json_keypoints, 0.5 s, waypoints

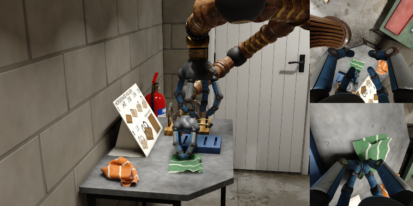R 563 -87 26, 0 43 -90, 71 64 30, 6, tips 0 -12 178, 13 5 179, 2 14 180, -11 -3 180. L 475 221 332, -1 3 -100, 29 96 2, 65, tips 0 43 179, 42 0 178, 0 -42 179, -42 0 178. Base. Camera 364 1432 682, 20 -94 -26, -98 -20 -3
{"right": {"points": [562.5, -138.5, 134.9, 553.6, -95.8, 22.3, 572.2, -79.0, 30.3], "thumb": [0.0, -12.1, 178.1], "index": [13.4, 4.8, 178.8], "middle": [1.9, 13.8, 180.2], "ring": [-10.6, -2.6, 180.4]}, "left": {"points": [476.0, 218.2, 452.0, 487.4, 262.2, 333.0, 462.5, 180.6, 331.1], "thumb": [0.0, 42.7, 179.0], "index": [42.1, -0.1, 178.5], "middle": [-0.2, -42.3, 178.7], "ring": [-42.1, 0.3, 178.5]}, "base": [0.0, 0.0, 0.000]}

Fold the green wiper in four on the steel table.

{"right": {"points": [562.7, -149.1, 145.3, 531.6, -126.4, 23.2, 594.4, -69.7, 50.1], "thumb": [0.0, -45.7, 178.1], "index": [43.3, 0.2, 178.4], "middle": [0.2, 43.1, 178.4], "ring": [-43.3, -0.1, 178.5]}, "left": {"points": [475.8, 218.0, 452.1, 487.2, 262.1, 333.1, 462.3, 180.3, 331.2], "thumb": [0.0, 42.6, 179.2], "index": [42.5, -0.1, 178.6], "middle": [-0.2, -42.8, 178.6], "ring": [-42.5, 0.3, 178.6]}, "base": [-0.1, 0.1, 0.000]}
